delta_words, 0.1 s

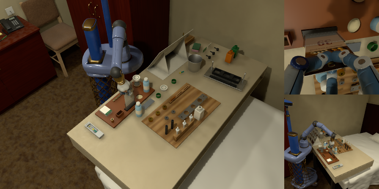R -164 1309 1192, 21 97 15, 93 -25 27, 0, tips 0 -6 146, 6 3 145, -8 5 146. Base. Camera 2332, -4 74 67, 100 5 0

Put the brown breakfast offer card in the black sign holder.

R down 16 tipaway 0 open 1t500512493i485492490m516490489
